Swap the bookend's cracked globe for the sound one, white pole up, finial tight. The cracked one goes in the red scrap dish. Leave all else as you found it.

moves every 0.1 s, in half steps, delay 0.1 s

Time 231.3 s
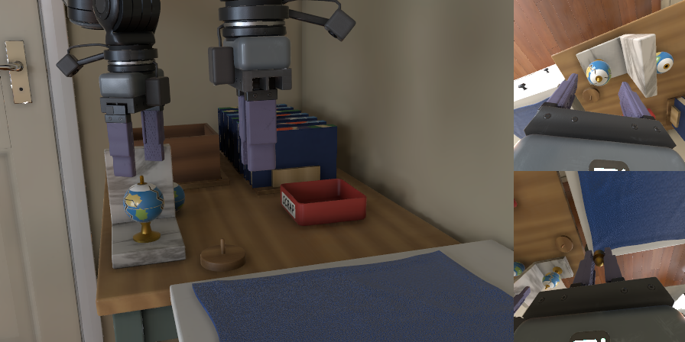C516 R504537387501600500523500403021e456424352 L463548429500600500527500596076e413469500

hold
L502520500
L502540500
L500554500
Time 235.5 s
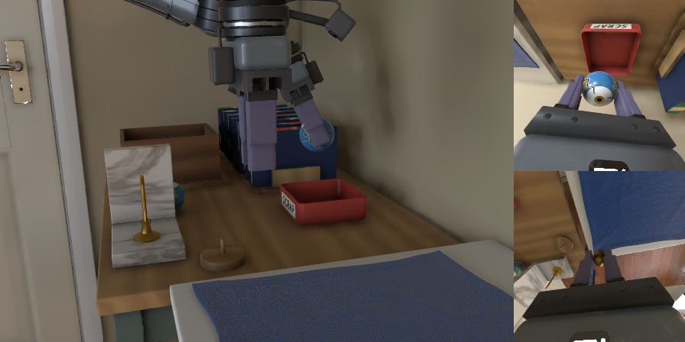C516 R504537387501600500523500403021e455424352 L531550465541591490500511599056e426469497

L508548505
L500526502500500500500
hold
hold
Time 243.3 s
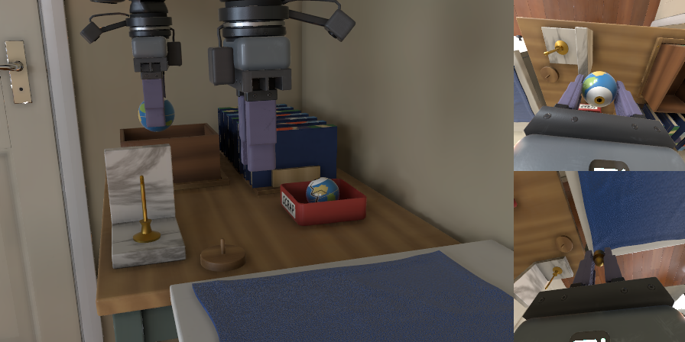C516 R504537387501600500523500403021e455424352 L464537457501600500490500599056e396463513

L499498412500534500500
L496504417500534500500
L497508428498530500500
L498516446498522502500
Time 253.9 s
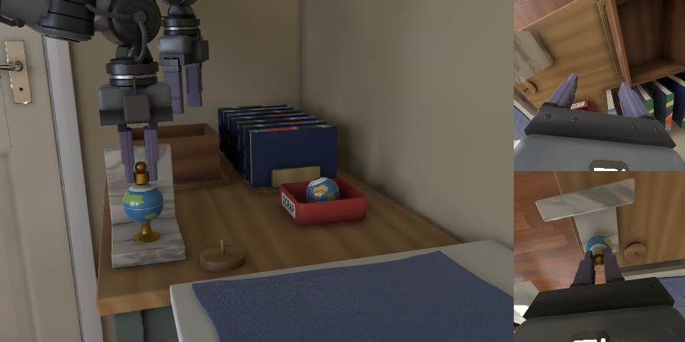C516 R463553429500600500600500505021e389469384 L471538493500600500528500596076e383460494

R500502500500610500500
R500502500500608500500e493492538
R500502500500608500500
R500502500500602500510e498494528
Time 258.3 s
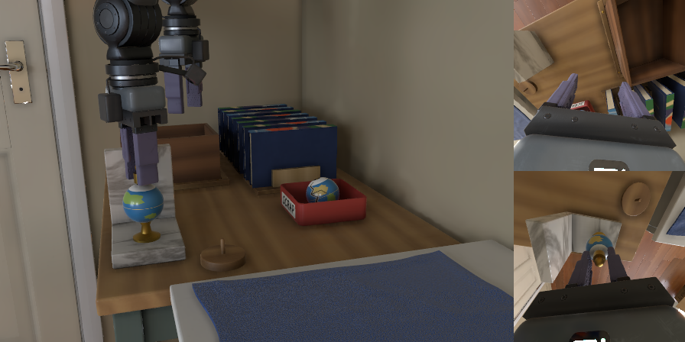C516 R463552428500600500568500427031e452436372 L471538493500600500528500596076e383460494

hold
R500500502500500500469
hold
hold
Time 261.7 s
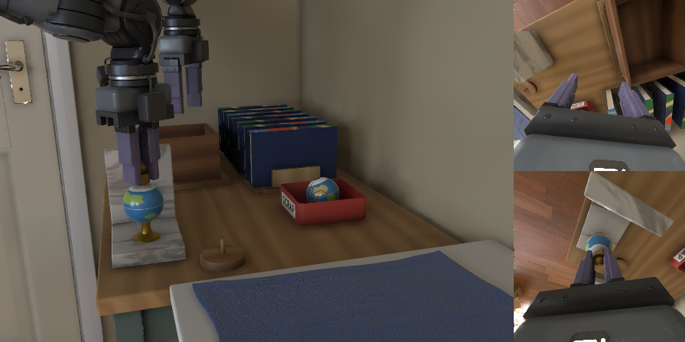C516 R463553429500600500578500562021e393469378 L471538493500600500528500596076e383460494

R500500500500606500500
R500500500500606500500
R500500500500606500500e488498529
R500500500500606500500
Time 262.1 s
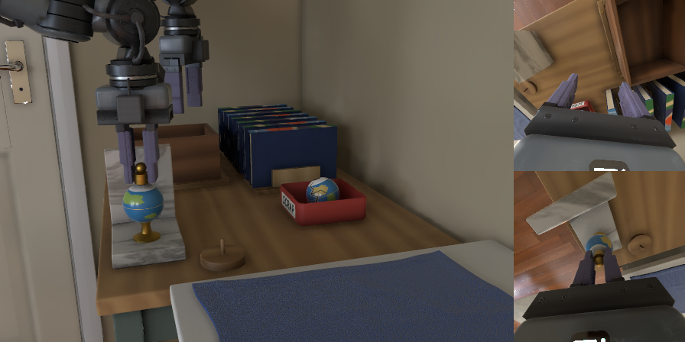C516 R463553429500600500600500494021e390469383 L471538493500600500528500596076e383460494

R500500500500606500500
R500500500500606500500
R500500500500598500510e497494536
R500500500500560500500
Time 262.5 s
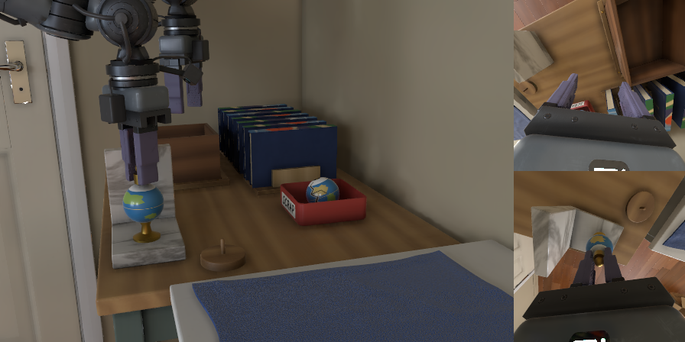C516 R463553428500600500555500416021e388468394 L471538493500600500528500596076e383460494

R500500500500520500500
hold
hold
hold
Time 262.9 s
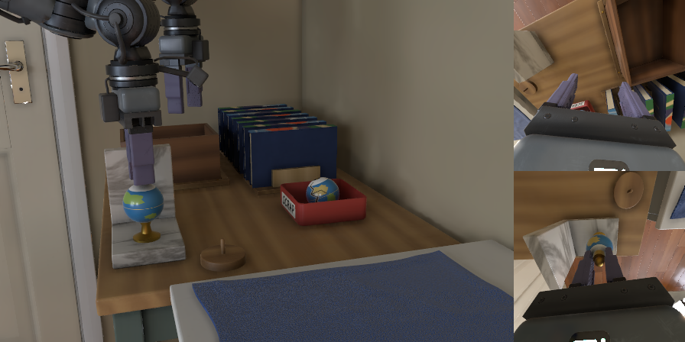C516 R463553428500600500539500408030e388467395 L471538493500600500528500596076e383460494

R500500502500492500500
R500500500500454500500
R500500500500412500500
R500500498500394500500e506508452
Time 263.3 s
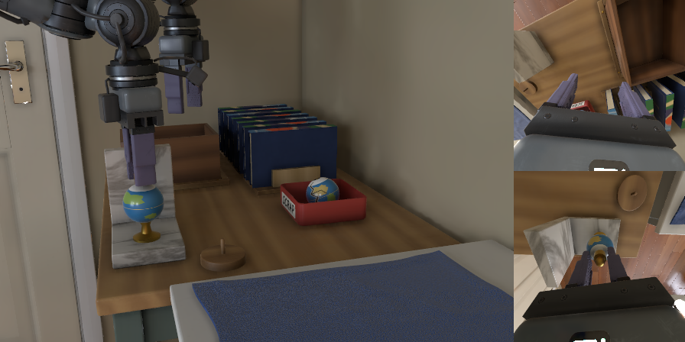C516 R463553429500600500553500415031e388468393 L471538493500600500528500596076e383460494

R502500500500392500500
R500500500500394500500
R500498502502394500500
R500500500502392500500
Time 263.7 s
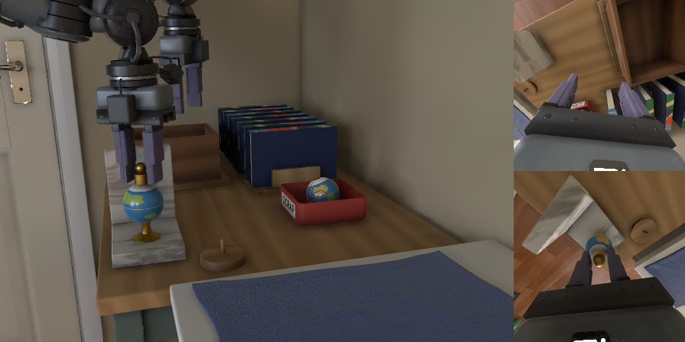C516 R463553429500600499598499481031e390469383 L471538493500600500528500596076e383460494

R502500500502392500500e522498470
R500500500500394502500
R500500498500394502500
R500500500502394500500
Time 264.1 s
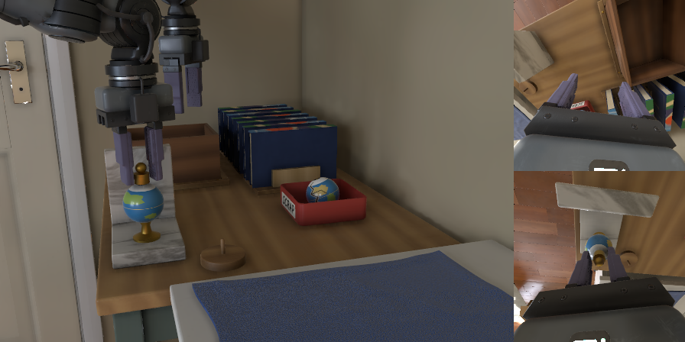C516 R463553429500600499580500561031e395469377 L471538493500600500528500596076e383460494

R500500500502394500500
R500500500500394502500e546490479
R502500500500394502500
R502500500500394500500
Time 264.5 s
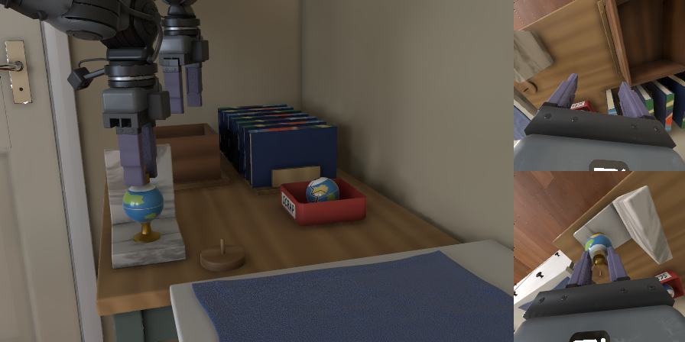C516 R463553429500600500498500600031e406467371 L471538493500600500528500596076e383460494

R500500500500394500500
R500500500500394502500
R502498500500394502500
R500498502500394500500
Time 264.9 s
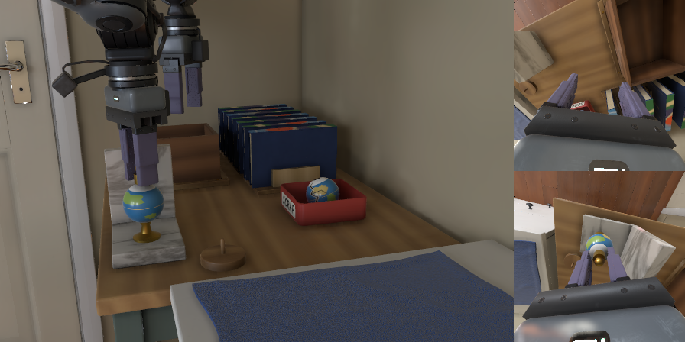C516 R463553428500600500432500573031e414463368 L471538493500600500528500596076e383460494

R500500502500394500500e561470489
R500500500500394502500
R502500498500394502500
R500500500500394500500
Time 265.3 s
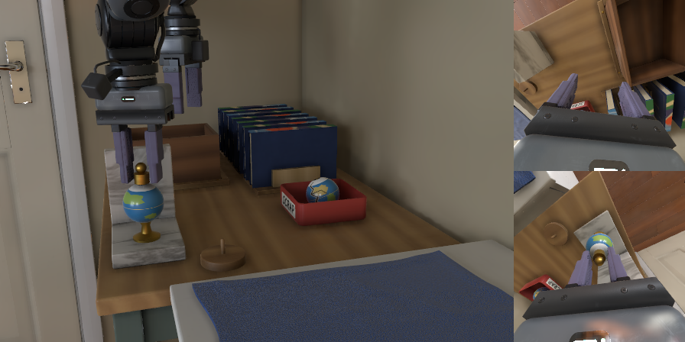C516 R463553429500600500400500499031e427457365 L471538493500600500528500596076e383460494

R498500500500394500500
R500498502500394500500
R502498502500394502500
R500500500500394502500
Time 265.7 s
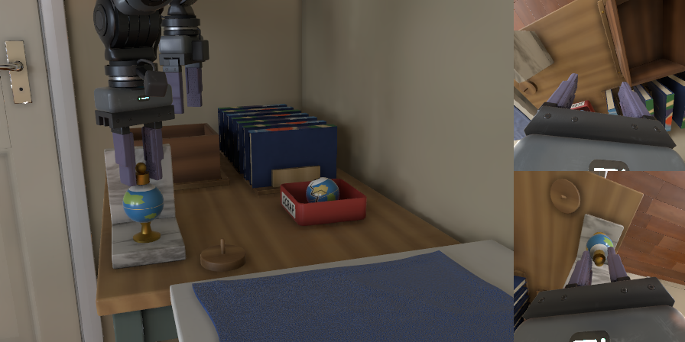C516 R463553429501600500433500426031e437450365 L471538493500600500528500596076e383460494

R500500500500392500500
R500500500500392500500
R500500500500394500500
R500500500500394500500
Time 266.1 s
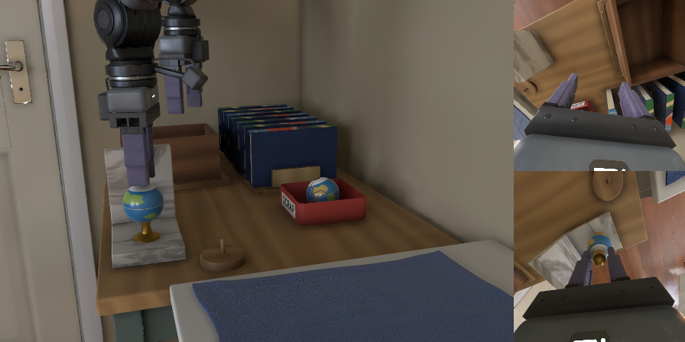C516 R463553429500600500520500402031e448440369 L471538493500600500528500596076e383460494

R500500500500402500500
R500498500500440502500
R500498500500480502500
hold
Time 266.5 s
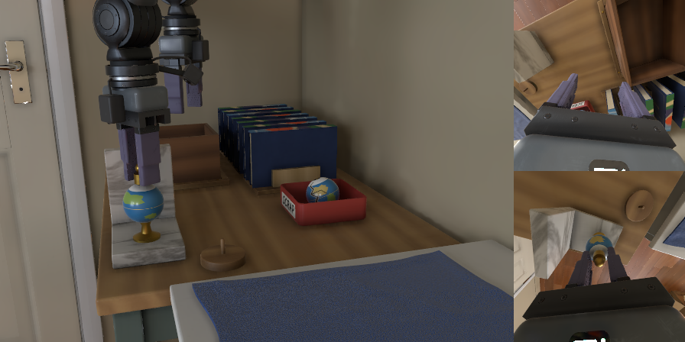C516 R463553429500600500570500429031e452436372 L471538493500600500528500596076e383460494

R500500500500500500469
hold
hold
hold
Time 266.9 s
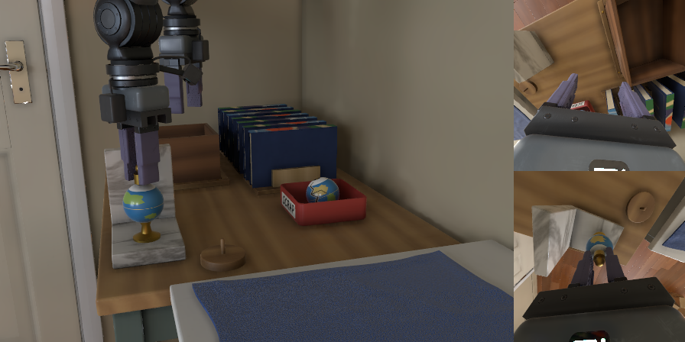C516 R463553428500600500571500430021e452436372 L471538493500600500528500596076e383460494

hold
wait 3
R500500500500546500500
R500500500500594500500
R500500500500608500500
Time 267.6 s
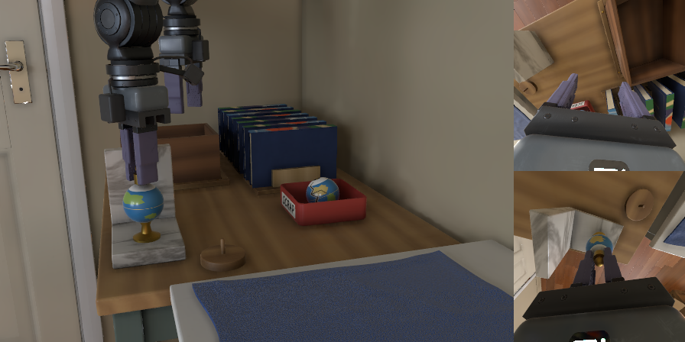C516 R463553428500600500560500420020e451437371 L471538493500600500528500596076e383460494

R500500500500608500500
R500500502500608500500
R500500502500606500500
R500500502500606500500
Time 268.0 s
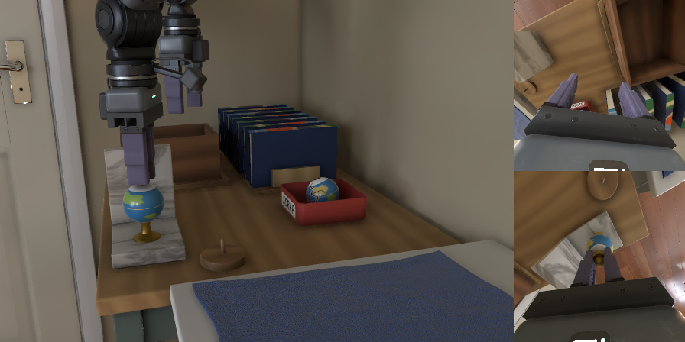C516 R463553428500600500471500404020e441447366 L471538493500600500528500596076e383460494

R500500502500608500500
R500500502500608500500
R500500502500608500500
R500500502500606500500
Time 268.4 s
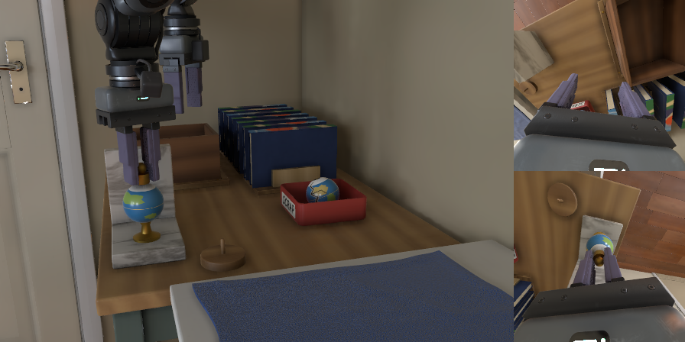C516 R463553428500600500415500448020e433453365 L471538493500600500528500596076e383460494

R500500502500606500500
R500500502500608500500
R500500502500608500500
R500500502500606500500
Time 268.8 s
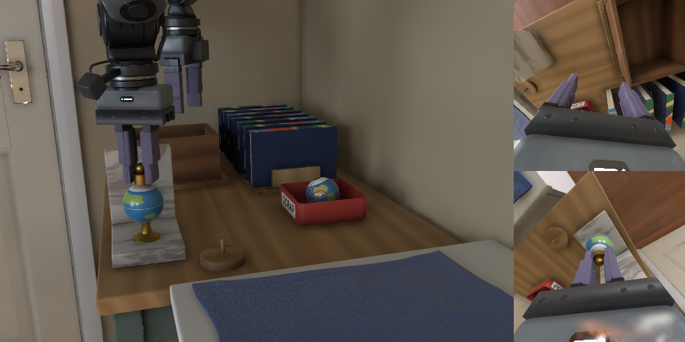C516 R463553428500600500404500528020e422460366 L471538493500600500528500596076e383460494

R500500502500606500500
R502500502500606500500
R502500502500608500500
R502500502500608500500
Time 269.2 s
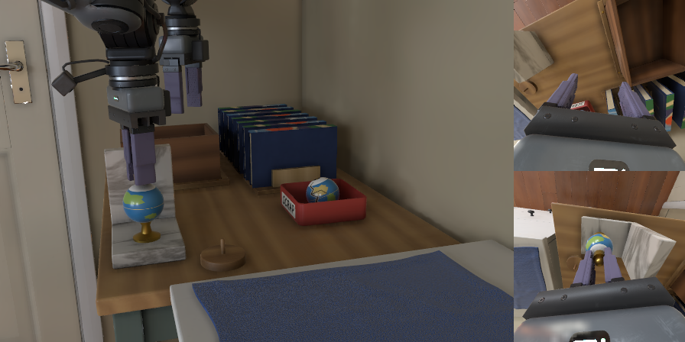C516 R463553428500600500466500594020e406467371 L470538493500600500528500596076e383460494

R502500502500608500500
R502500502500608500500
R502500500500606500500
R502500500500606500500e472504520
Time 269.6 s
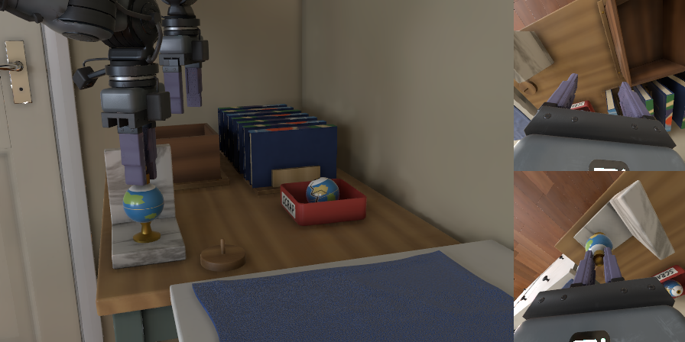C516 R463553428500600500538500593020e398468375 L471538493500600500528500596076e383460494

R502500500500606500500
R500500500500608500500
R500500500500608500500
R500500500500606500500
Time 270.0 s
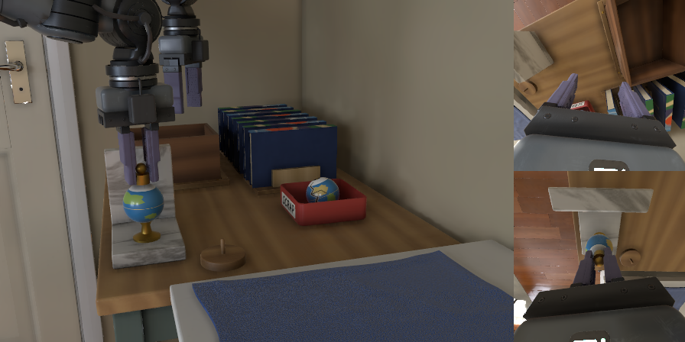C516 R463553429500600500597500524020e391469381 L471538493500600500528500596076e383460494

R500500500500606500500
R500500500500606500500e491496533
R500500500500606500500
R500500500500606500500
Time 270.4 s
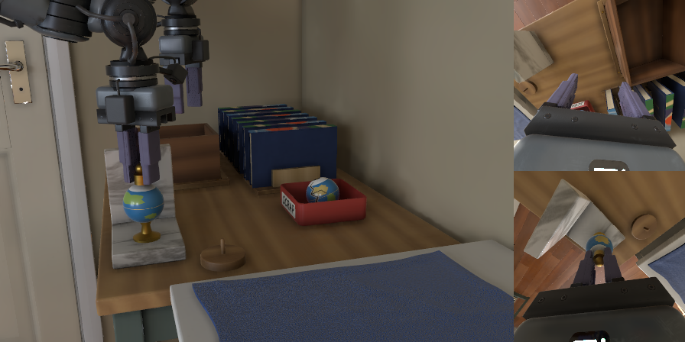C516 R463553428500600500584500445020e388468389 L471538493500600500528500596076e383460494

R500500500500600500511e498494532
R498500500500560500500
R498500500500520500500
hold
